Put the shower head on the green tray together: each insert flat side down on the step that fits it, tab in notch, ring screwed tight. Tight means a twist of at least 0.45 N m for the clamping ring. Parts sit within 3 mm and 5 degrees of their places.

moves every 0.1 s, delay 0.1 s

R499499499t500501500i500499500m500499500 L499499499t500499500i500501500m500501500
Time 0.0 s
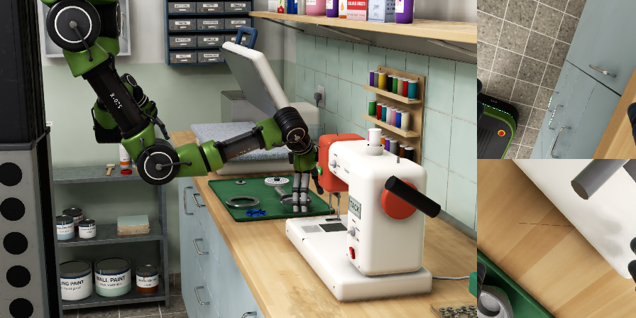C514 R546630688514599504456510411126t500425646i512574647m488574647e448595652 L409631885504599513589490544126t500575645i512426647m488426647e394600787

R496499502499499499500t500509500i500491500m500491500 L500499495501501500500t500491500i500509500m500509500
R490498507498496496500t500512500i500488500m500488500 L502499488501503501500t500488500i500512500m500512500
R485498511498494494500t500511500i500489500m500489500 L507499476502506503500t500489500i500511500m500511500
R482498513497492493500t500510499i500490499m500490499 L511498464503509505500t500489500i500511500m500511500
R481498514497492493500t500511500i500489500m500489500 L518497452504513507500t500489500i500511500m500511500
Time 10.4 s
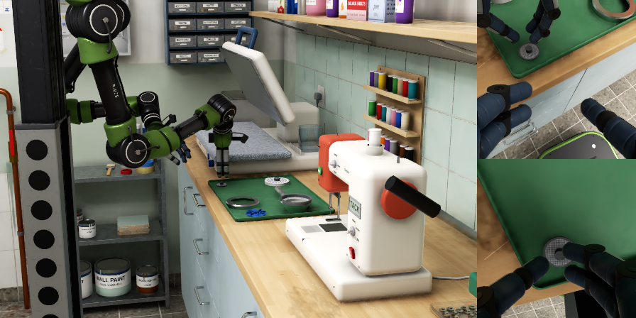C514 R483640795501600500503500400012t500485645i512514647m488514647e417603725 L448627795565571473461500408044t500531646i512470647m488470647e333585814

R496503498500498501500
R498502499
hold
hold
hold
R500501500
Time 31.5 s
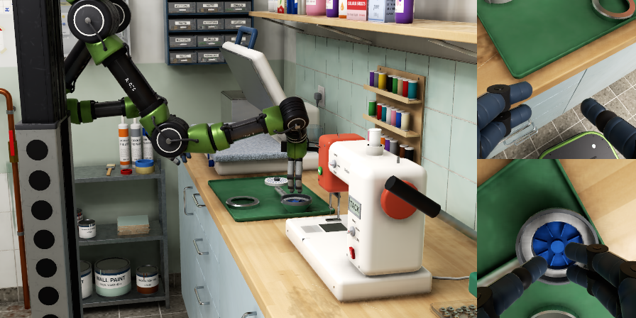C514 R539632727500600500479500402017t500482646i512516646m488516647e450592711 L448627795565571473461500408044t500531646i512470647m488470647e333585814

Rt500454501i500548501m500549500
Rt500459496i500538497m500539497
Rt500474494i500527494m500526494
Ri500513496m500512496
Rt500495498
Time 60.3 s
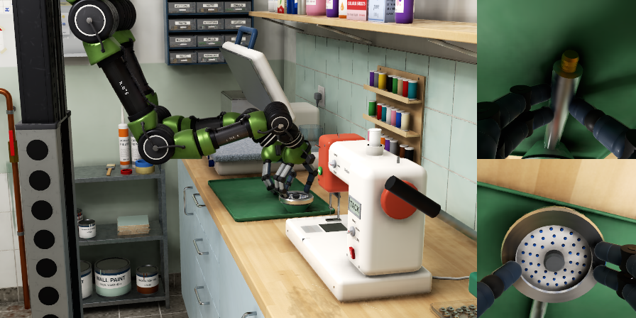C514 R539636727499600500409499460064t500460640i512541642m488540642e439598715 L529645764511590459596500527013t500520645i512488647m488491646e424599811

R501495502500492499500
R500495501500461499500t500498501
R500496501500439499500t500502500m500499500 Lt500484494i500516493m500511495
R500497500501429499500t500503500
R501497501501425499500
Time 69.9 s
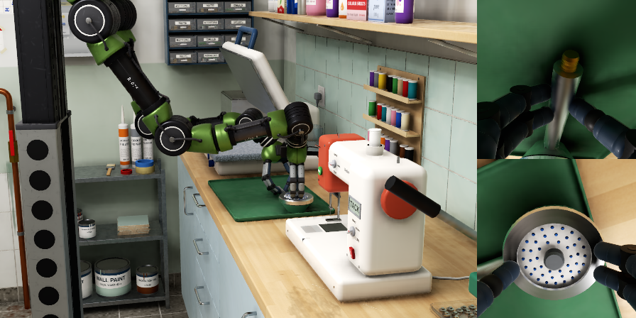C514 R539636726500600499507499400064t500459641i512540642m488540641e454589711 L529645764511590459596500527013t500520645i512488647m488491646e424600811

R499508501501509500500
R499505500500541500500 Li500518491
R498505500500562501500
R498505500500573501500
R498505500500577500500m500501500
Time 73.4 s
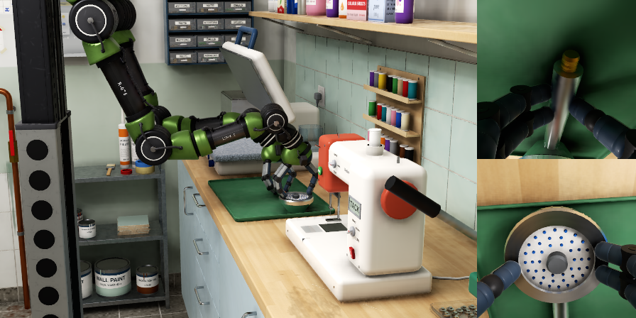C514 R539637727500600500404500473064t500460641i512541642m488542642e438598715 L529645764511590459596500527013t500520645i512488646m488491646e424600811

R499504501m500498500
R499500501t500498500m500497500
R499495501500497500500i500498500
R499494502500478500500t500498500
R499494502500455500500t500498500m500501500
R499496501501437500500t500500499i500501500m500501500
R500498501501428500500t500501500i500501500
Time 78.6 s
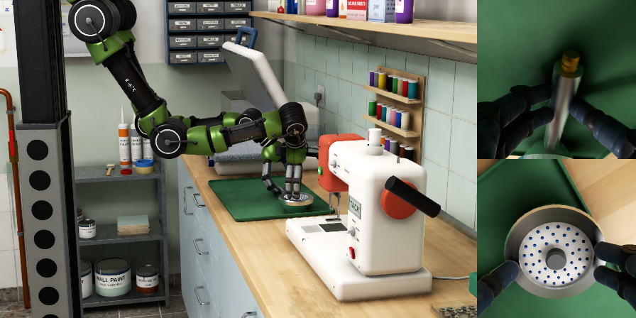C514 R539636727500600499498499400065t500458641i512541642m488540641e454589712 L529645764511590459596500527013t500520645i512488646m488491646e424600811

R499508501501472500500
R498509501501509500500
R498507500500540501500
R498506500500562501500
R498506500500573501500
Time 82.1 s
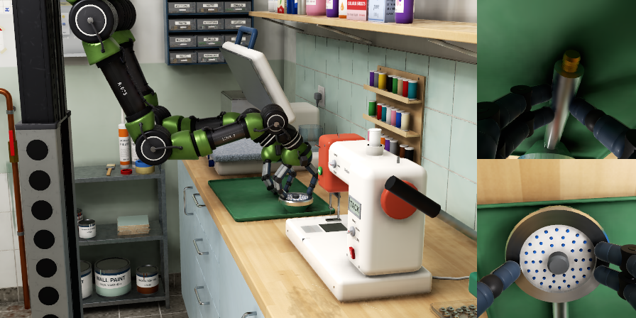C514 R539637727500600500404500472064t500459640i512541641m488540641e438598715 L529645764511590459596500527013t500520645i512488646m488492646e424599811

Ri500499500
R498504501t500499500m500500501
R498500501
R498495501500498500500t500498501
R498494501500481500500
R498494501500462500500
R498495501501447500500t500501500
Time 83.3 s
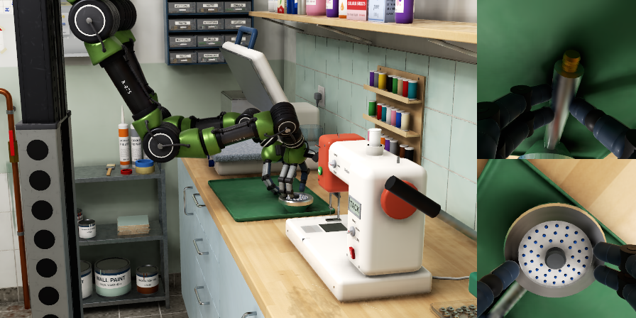C514 R539636727500600499454499411065t500458641i512540641m488540642e445595712 L529645764511590459596500527013t500520645i512488646m488491646e424600811

R500504501502454500500
R499510501501476500500
R499510501501508500500
R499507500500534500500
R499506500500553500500
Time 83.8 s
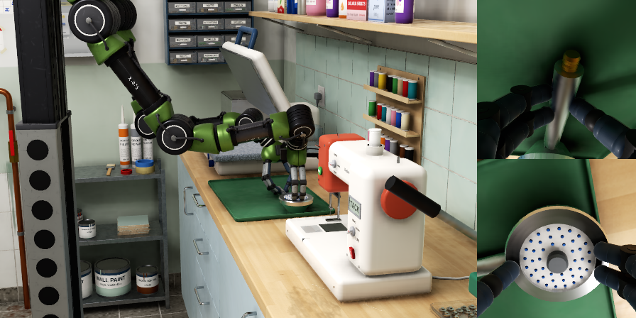C514 R539637727500600500501500400065t500459641i512540641m488541642e452591711 L529645764511590459596500527013t500520645i512488646m488491646e424600811

R498506500500562500500m500499500 Lt500484494i500517492
R498506500500565500500
R498506500500566500500t500501500
R498506501500567500500
R498506501500563499500
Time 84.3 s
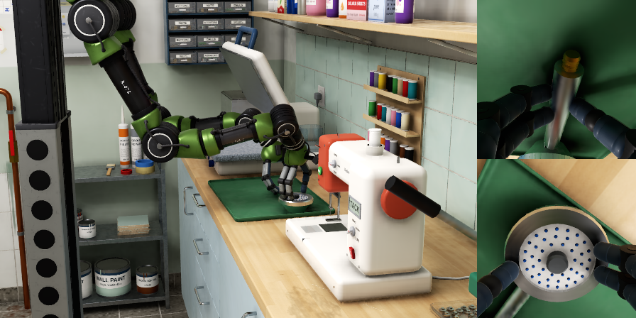C514 R539638727499600500429500430065t500458640i512540641m488540641e441597714 L529645764511590459596500527013t500520645i512488646m488492646e424600811

R499506501500547499500
R499506501500528499500i500501501
Rm500500501
hold
Rt500501501
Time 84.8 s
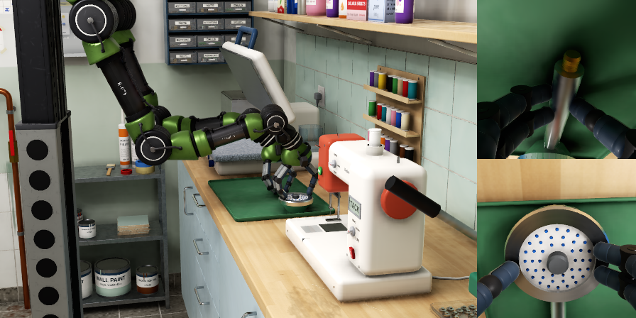C514 R539638727500600500404500471064t500458640i512540641m488541641e438598715 L529645764511590459596500527013t500520645i512489646m488492646e424599811

Ri500501501
R498504501t500497505i500506506m500504506
R497498501t500486506i500511506m500509506
R497493501500499500500t500478505i500527505m500525505
R497494501500487500500t500476501i500530501m500527501
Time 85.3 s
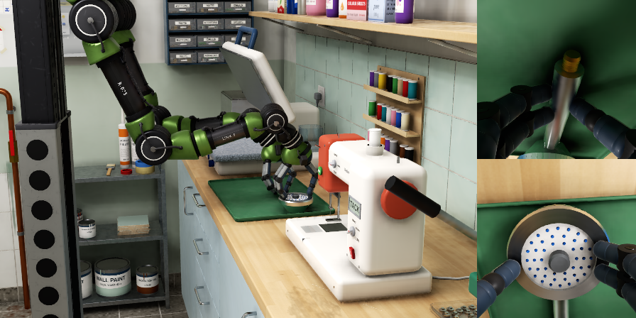C514 R539637727500600500404500472075t500452646i512544646m488545646e438598715 L529645764511590459596500527013t500520645i512488646m488491646e424600811

R497495500500473500500t500485499i500524498m500518499
R498494500500461499500t500497499i500502499m500502499
R499496500500455499500t500503500i500493500m500495500
R500498500501453499500t500504500
R500499500501452500500
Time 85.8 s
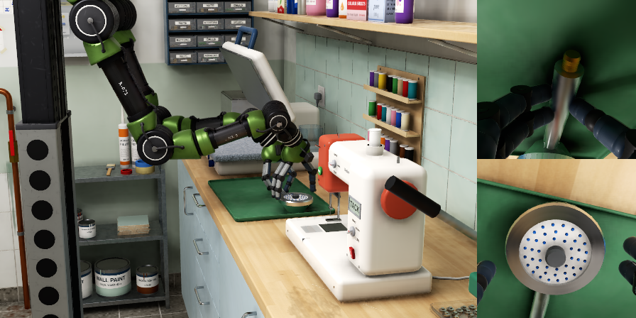C514 R538635727500600499423499436110t500436646i512564647m488563647e441597713 L529645764511590459596500527013t500520645i512488646m488491646e424600811

R500499500501452500500i500498500
R500499500501451500500
R500498501501451500500
R500499500501454500500
R499503501501466500500
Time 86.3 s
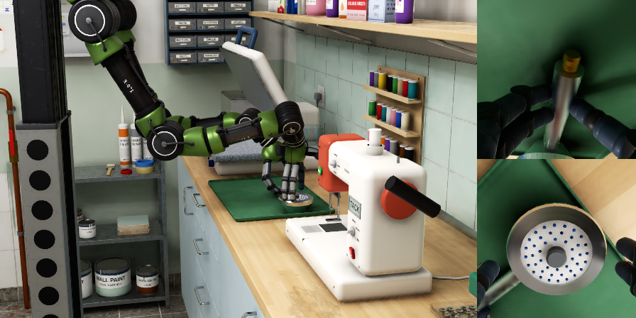C514 R539635727500600499471499404106t500438646i512561647m488562647e448593712 L529645764511590459596500527013t500520645i512488646m488491646e424600811

R499508501
R499510501
R499510500
R499506500
hold
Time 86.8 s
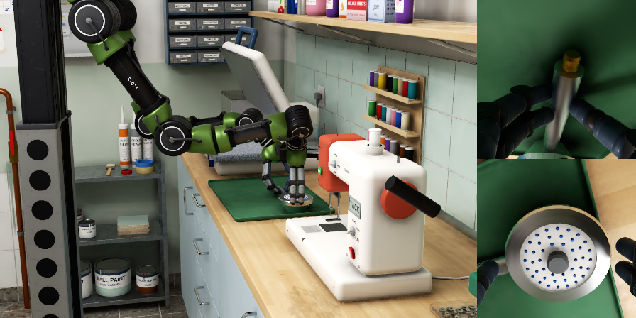C514 R539638727500600500500500400106t500438646i512561647m488562647e452591711 L529645764511590459596500527013t500520645i512488646m488491646e424600811

hold
hold
hold
R499501500t500504500i500496500m500496500
R499502500500501500500
Rt500504500i500495500m500496500
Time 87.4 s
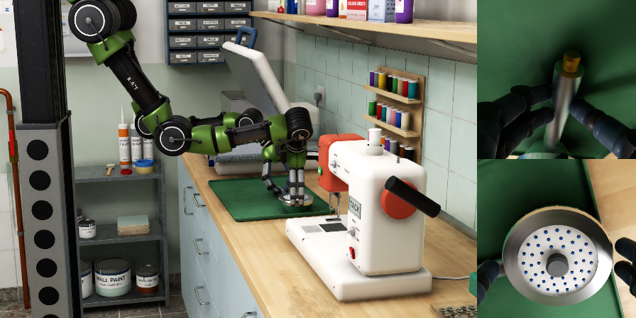C514 R539639727500600500500500400101t500441646i512558647m488559647e452591711 L529645764511590459596500527013t500520645i512488646m488491646e424600811

R499501500500503500500t500504500i500495500m500496500
R499500500500510500500t500504500i500495500m500496500 Li500516493
R499500501500517500500t500504500i500501500m500496500
R499500501500523500500t500505501i500496501
R499500501500527499500t500516501i500486501m500488501
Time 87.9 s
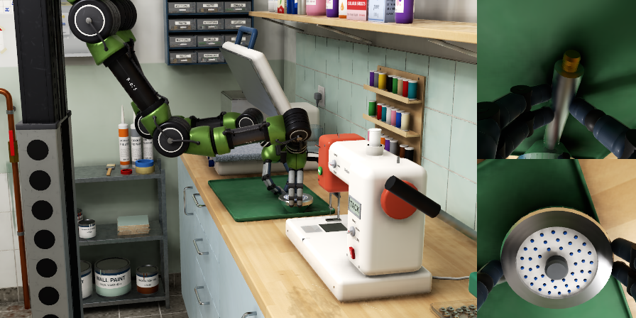C514 R539640727499600500486500401095t500444646i512557647m488556647e450592711 L529645764511590459596500527013t500520645i512488646m488491646e424600811

R499499500500528499500t500527499i500477500m500479501
R499499500500527499500t500530498i500475500m500477500
R499499500500520500500t500530497i500474499m500476499
hold
hold
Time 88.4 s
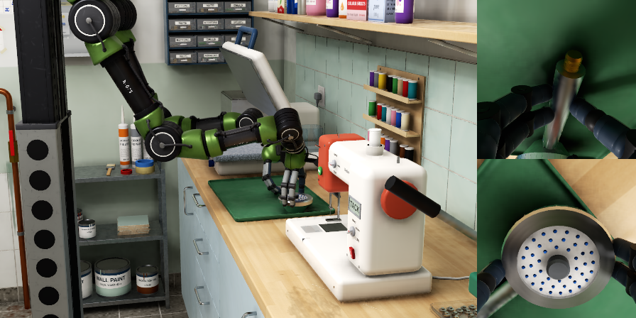C514 R538640727500600500459500409092t500446645i512555647m488555647e445595712 L529645764511590459596500527013t500521645i512489646m488492646e424600811

R500499500500504499500m500476500
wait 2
R500498500t500522499i500480500m500481500 L498499500t500487496i500511495m500507497
R500497500t500507501i500493501m500494501 Lt500496499i500504499m500502499
R500496500t500499500i500501500m500501500 L498498500t500501500i500499500m500499500
R500494500t500498500i500502500m500502500 L498496501t500502500i500498500m500497500
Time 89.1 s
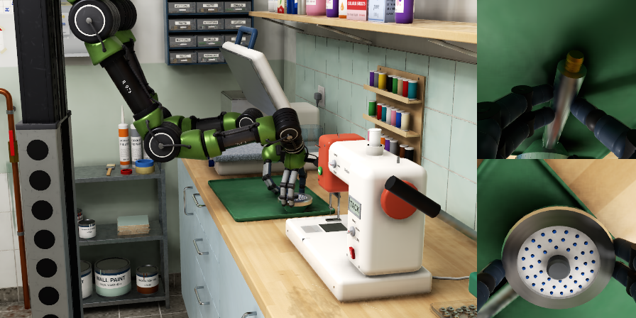C514 R538640727500600500457500410093t500446645i512556647m488556647e445595712 L529645764511590459596500527014t500522645i512489646m488492646e424600811

R500488500t500497500i500503500m500503500 L498492502t500502500i500496500m500496500
R499482500t500496500i500504500m500503500 L497486503t500503500i500495500m500495500
R498473500t500489500i500508500m500509500 L497477506500500499500t500511499i500484500m500482500
R496467498500500498500t500491500i500506500m500506500 L495468508499500497500t500513500i500482500m500479501
R491464493500500493500i500503500 L487463511497500493500t500508500i500485500
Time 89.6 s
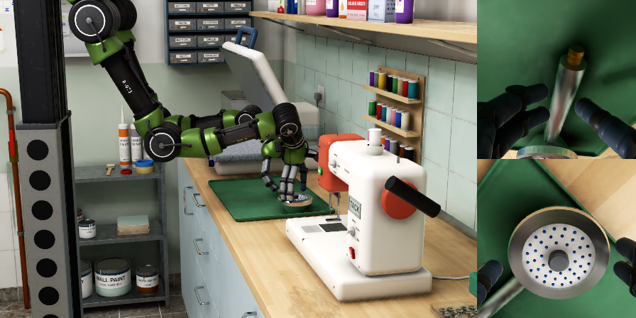C514 R539635727500600500455500411105t500439645i512562647m488562647e445595712 L529641764511590459596500527027t500527646i512482646m488484646e424600811

R485466488501500488500t500499500 L477463513495500487500t500502500
R480472484502500483500 L465469514492500482500t500499500
R478478483502500480500 L458475515491500480500
R478483482502500479500 L456481514492500482500
R479487482502500479500 L460486512494500486500
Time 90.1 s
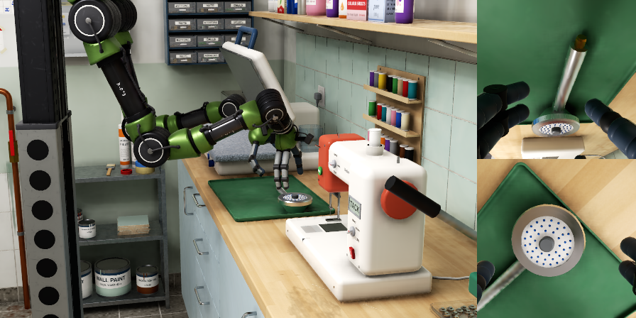C514 R534623722519598502456511411114t500434645i512565647m488565647e432600710 L519628769528583452595484528050t500535645i512467646m488468647e404605819

R478489480502500479500 L472491508
R477489479502500479500
R476488477501500482500
R476488478501500486500
R482490483500500491500
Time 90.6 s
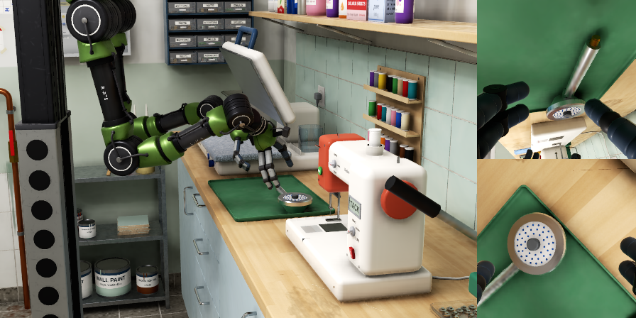C514 R526618714545589505461525411114t500434645i512565647m488565647e414605710 L510625772536578449593476528050t500534645i512467646m488468647e394606822

hold
hold
hold
hold
hold
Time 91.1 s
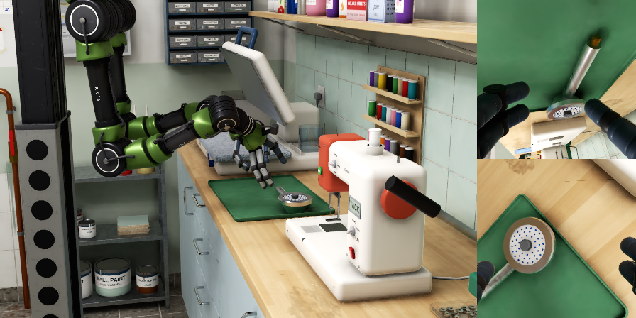C514 R523616710550587505463527411114t500434645i512565647m488565647e411605710 L510625772536578449593476528050t500534645i512467646m488468647e394606822

hold
hold
hold
hold
hold
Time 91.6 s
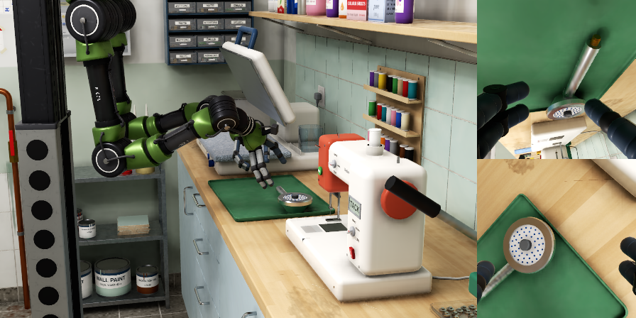C514 R523616710550587505462527411114t500434645i512565647m488565647e410605710 L510625772536578449593476528050t500534645i512467646m488468647e394606822

hold
hold
hold
hold
hold
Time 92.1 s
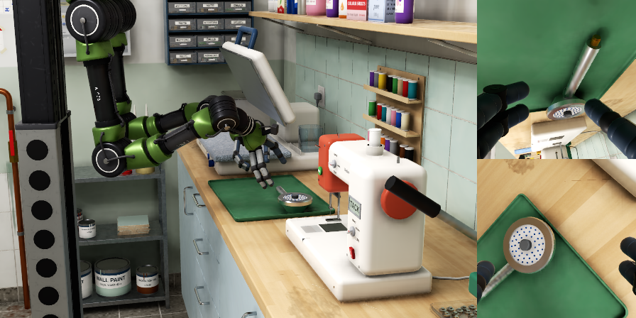C514 R523616710550587505462527411114t500434645i512565647m488565647e410605710 L510625772536578449593476528050t500534645i512467646m488468647e394606822

done
